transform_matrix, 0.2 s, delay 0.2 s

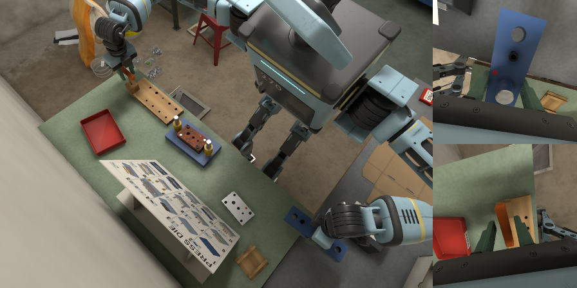R 425 -506 121, -1 -1 -100, -100 -6 1, 35. L 360 387 85, 1 0 -100, 99 11 1, 56. Base. Camera 690 226 938, -34 -29 -89, -72 70 4
right matrix: 0.061 -0.998 -0.011 0.425 -0.998 -0.061 -0.005 -0.506 0.004 0.011 -1.000 0.121; gripper: 0.035
left matrix: -0.113 0.994 0.009 0.360 0.994 0.113 -0.003 0.387 -0.004 0.009 -1.000 0.085; gripper: 0.056
base: 0.000 0.000 0.000

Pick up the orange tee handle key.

right matrix: 0.061 -0.998 -0.008 0.424 -0.998 -0.061 -0.004 -0.507 0.004 0.008 -1.000 0.102
left matrix: -0.113 0.993 0.012 0.359 0.994 0.113 -0.002 0.386 -0.003 0.011 -1.000 0.094; gripper: 0.046
